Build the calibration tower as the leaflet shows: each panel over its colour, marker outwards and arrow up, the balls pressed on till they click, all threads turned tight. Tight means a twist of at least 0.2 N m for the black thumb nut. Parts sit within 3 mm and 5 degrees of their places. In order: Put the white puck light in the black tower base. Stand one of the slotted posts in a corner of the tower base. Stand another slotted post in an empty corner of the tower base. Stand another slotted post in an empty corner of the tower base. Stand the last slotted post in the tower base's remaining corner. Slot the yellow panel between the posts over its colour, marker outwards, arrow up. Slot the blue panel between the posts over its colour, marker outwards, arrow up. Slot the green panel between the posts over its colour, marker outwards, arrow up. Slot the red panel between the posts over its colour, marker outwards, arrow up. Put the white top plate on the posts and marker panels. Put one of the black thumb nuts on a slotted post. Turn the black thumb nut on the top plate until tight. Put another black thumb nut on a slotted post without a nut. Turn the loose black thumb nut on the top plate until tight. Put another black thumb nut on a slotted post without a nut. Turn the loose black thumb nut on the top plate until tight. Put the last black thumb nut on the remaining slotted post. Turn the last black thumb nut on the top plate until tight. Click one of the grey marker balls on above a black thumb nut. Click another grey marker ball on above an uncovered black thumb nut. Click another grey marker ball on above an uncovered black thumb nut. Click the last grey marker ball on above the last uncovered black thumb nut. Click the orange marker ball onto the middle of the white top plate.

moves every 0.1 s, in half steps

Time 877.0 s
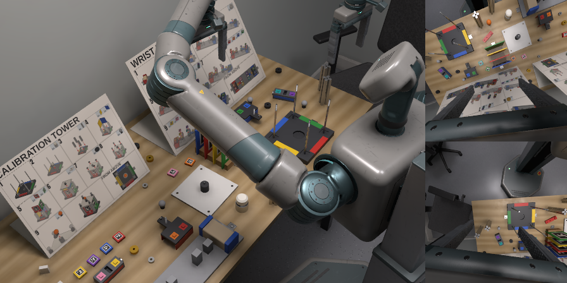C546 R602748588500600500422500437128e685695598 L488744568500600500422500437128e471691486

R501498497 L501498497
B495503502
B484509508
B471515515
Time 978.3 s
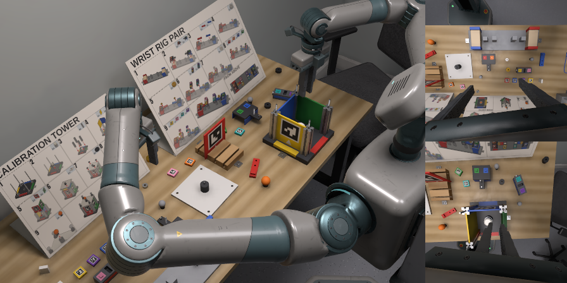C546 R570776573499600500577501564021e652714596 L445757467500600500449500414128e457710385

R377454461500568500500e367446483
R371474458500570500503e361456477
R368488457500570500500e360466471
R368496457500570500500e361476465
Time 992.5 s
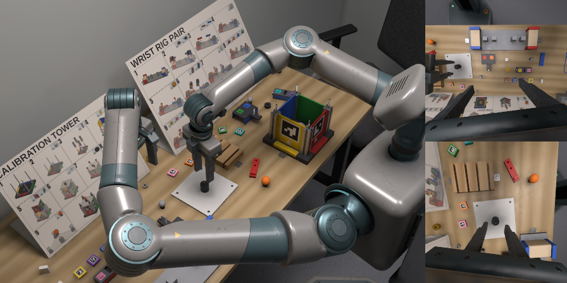C546 R486799505501600500562499422048e558712547 L444758467500600500449500414128e457709385

R503516501
R503510501
hold
hold
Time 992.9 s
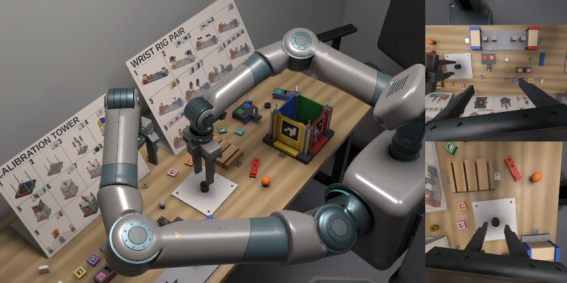C546 R486802506500600500562500422048e558714548 L444758467500600500449500414128e457710385

hold
hold
hold
R503520501
R503542501
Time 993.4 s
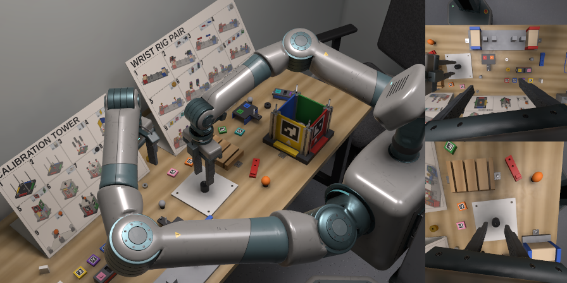C546 R486803506500600500562500422048e558714548 L444758467500600500449500414128e457710385

R503560501
R501562502e492536498
R501552502
R503538501
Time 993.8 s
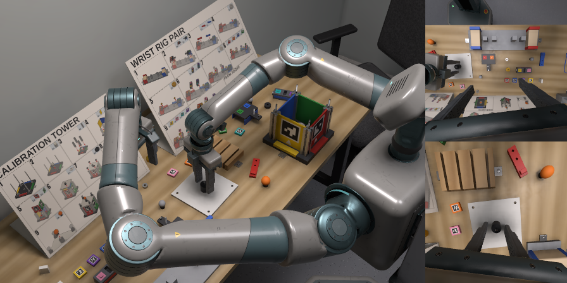C546 R486814506500600500562500422048e556720548 L444758467500600500449500414128e457709385

R503522498
R504512500
hold
hold
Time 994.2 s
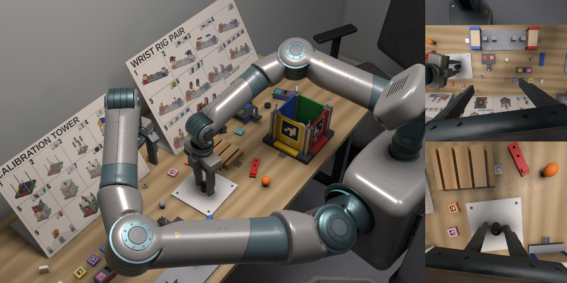C546 R486816506500600500562500422048e556722548 L444758467500600500449500414128e457709385

hold
R502498499499502503460
R502498499499502503460
R502498499500500500460
R503498501500500500490
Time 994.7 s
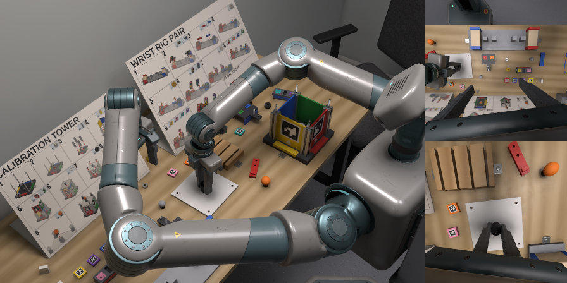C546 R486816506500600500562500421027e556722548 L444758467500600500449500414128e457709385

R503498501500500500490
R503498501500500500490
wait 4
R505468501
R512438505
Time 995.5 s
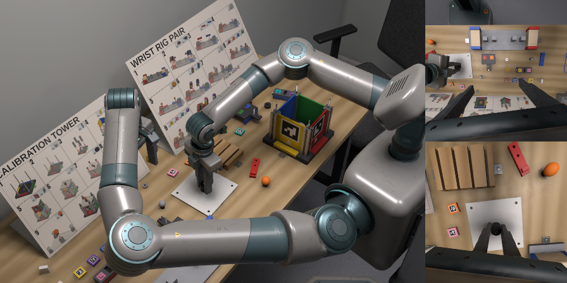C546 R486816506500600500562500421027e556722548 L444758467500600500449500414128e457710385

R525404515e528440521
R544386528e544428535
R561380541500502500500e561420548
R575384549e572424555
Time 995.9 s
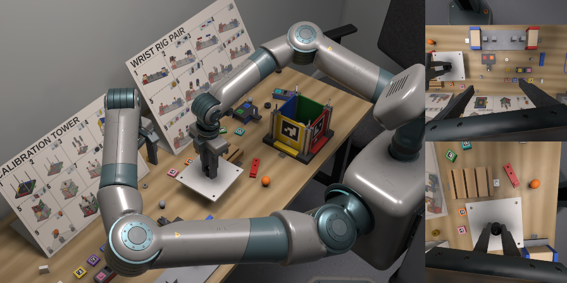C546 R490801509499600500562500421027e563710554 L444758467500600500449500414128e457709385

R584390555e581430559
R590398558e588434559
R595404563e594442561
R599408565499502498500e600448560
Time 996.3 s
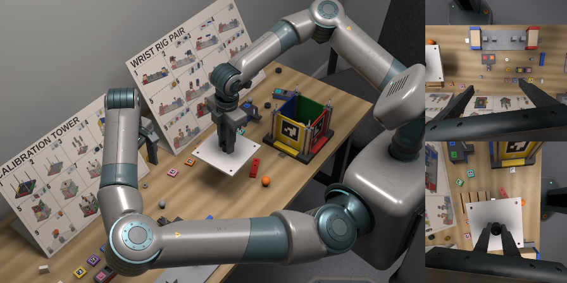C546 R506782520499600500561500421027e578698564 L444758467500600500449500414128e457710385

R603416569e606454558
R607424572e612460557
R611434574
R615444577500502500500
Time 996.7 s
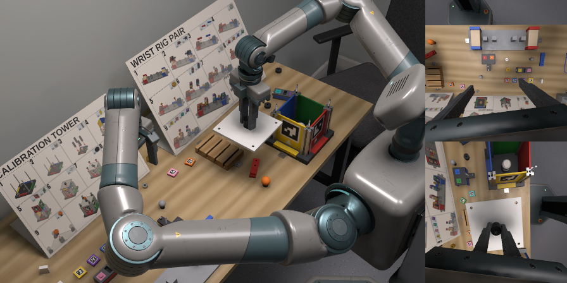C546 R523769532499600499560500420027e597690574 L444758467500600500449500414128e457710385

R618456579e625490554
R621468580e629498550
R622480581e631506546
R622492581501502497500e629518542
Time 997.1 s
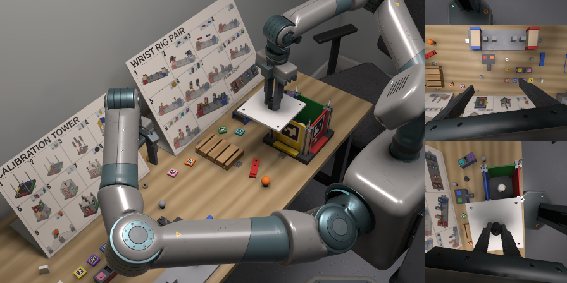C546 R542763545498600500560501420027e620689583 L445758467500600500449500414128e457710385

R612506576e617526538
R595520563e600532532
R564532541e563532524
R533538520e528528516
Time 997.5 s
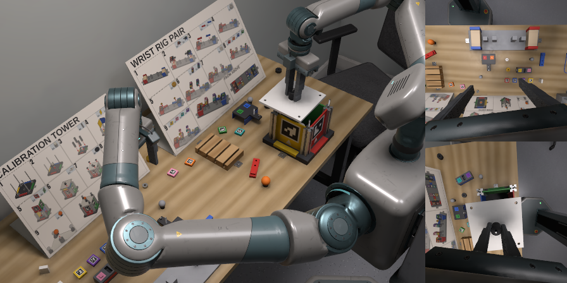C546 R558765556499600500559500419027e638693588 L445758467500600500449500414128e457710385

R513534506e506520510
R503524501500500500500e497514506
R502514499e498510504
R504508500e497506502
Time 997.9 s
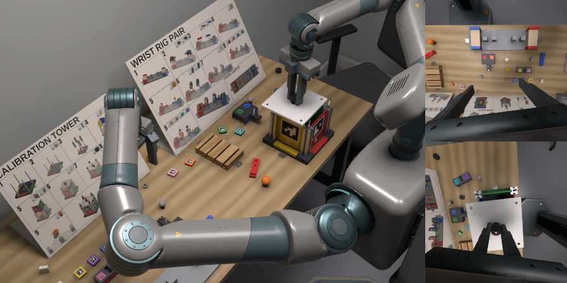C546 R559770557500600500559500419027e638696590 L444758467500600500449500414128e457710385

R504504500
hold
hold
hold
hold
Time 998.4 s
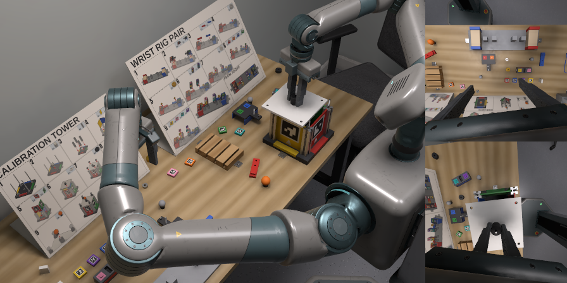C546 R560771557499600500559500419027e638696590 L444758467500600500449500414128e457710385

R515500510
R529500518
R536502523
R536502523
